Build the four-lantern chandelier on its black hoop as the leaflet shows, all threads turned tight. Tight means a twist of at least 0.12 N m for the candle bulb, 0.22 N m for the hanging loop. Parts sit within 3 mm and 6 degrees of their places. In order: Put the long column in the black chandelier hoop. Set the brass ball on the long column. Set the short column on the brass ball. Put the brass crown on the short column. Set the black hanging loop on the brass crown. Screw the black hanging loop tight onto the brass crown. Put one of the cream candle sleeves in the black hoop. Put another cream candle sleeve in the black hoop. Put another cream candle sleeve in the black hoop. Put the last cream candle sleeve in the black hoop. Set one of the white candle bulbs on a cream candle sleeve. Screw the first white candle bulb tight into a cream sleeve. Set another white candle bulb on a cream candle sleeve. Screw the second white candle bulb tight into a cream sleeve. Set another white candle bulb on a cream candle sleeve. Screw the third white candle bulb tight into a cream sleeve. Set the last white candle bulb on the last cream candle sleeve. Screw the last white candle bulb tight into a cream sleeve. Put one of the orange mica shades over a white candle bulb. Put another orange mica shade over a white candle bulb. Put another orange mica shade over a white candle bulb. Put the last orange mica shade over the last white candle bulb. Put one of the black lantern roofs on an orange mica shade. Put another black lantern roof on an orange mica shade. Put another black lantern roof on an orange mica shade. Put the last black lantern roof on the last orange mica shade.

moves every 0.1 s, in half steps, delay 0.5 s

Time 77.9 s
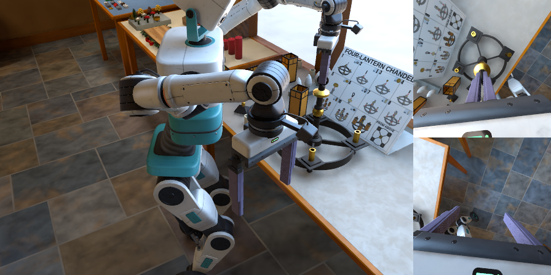C536 R525645391500600500421500439128e461600424 L596661544500600500439500421007e554601606

L503500501500612500500
L503500501500612500500
L503500501500610500500e505508498
L503500501502610499500
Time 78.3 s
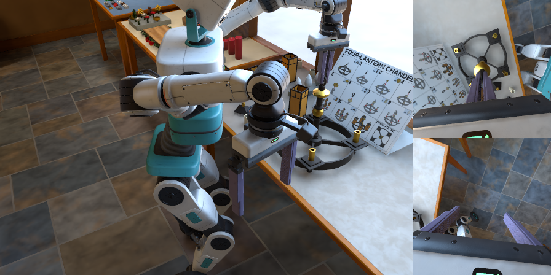C536 R525646391500600500421500439128e462600424 L596661544500600500400500492007e556605606

L503500501502610499500
L503500501502610499500
L503500501500610500500
L503500501500610500500
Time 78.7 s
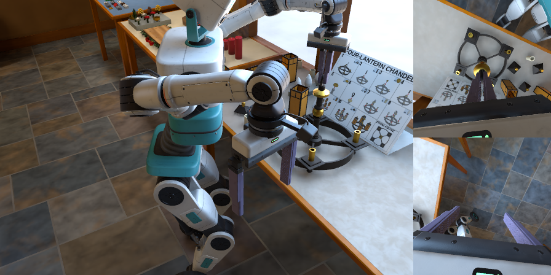C536 R525645391500600500421500439128e462600424 L596661544500600500427500568007e558608607

L503500501500602500540
L503500501500564500540
L503500501500522500540
L500500500500504500538
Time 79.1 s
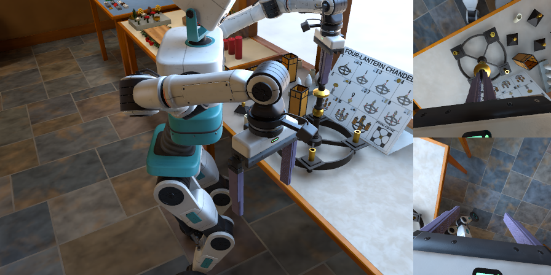C536 R525645391500600500421500439128e461600424 L596661544500600500502500600007e559611607

L497500499
hold
hold
hold
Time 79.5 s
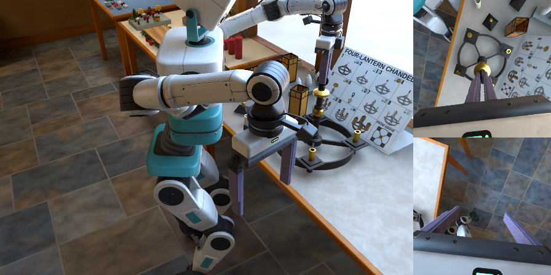C536 R525645391500600500421500439128e462600424 L596661544500600500557500582030e560613607

L500500500500492500500
L500500500500454500500
L500500500500412500500e495484498
L500500500500394500500
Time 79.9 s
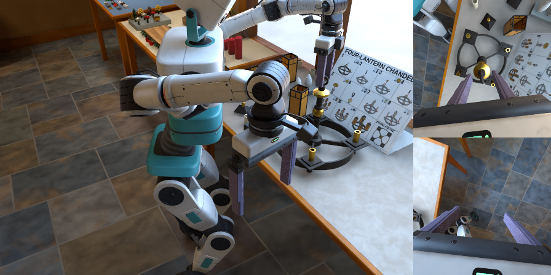C536 R525645391500600500421500439128e462600424 L596661544500600500558500582058e560613607

L500500500500390500500
L500500500500390500500
L500500500500390500500
L500500500500390500500
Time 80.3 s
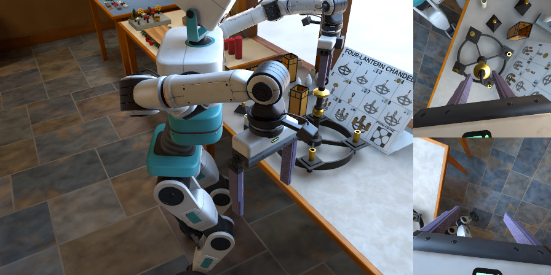C536 R525646391500600500421500439128e462600424 L596661544500600500527500596058e559611607

L500500500500390500500e491482500
L500500500499390498500
L499500498499390498500
L500498500498390501500
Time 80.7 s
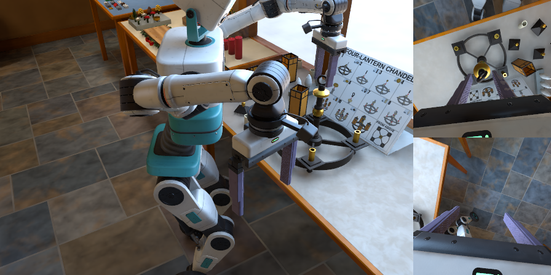C536 R525646391500600500421500439128e462600424 L596661544500600501447500585058e558609606

L500500500498390501500
L500500500500390500500
L500500500500390500500e489480494
L500500500500392500500
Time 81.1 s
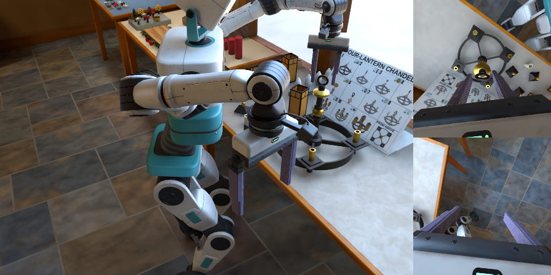C536 R525645391500600500421500439128e461600424 L596661544500600501402500518058e556605606

L500498500502392499500
L500500500502390499500
L500500500499390498500
L500500500499390498500
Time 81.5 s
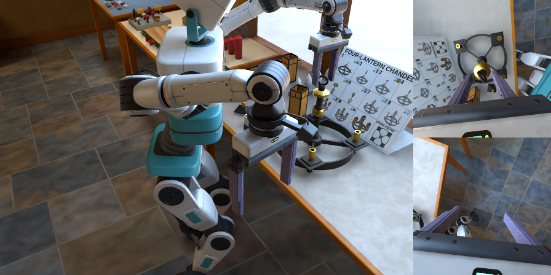C536 R525646391500600500421500439128e462600424 L596661544500600500421500439058e555602606

L500500500500390500500e485478491
L500500500500390500500
L500498500500390500500
L500500500500390500500
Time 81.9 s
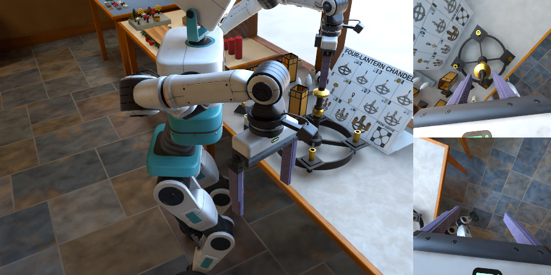C536 R525646391500600500421500439128e462600424 L596661544500600500491500400058e552599604

L500500500500390500500
L500500500500392500500
L500500500500392500460
L500500500500390500460e478480481
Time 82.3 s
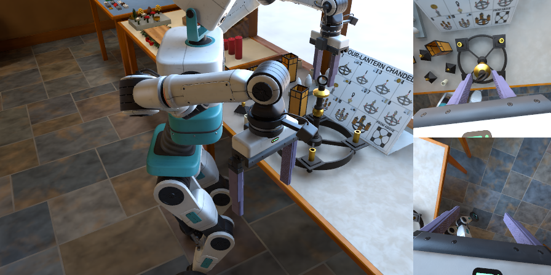C536 R525646391500600500421500439128e461600424 L596661544500600500568500427058e549594602

L500500500500398500460
L500500500500436500500
L500498500500478500460
L500500500500498500468
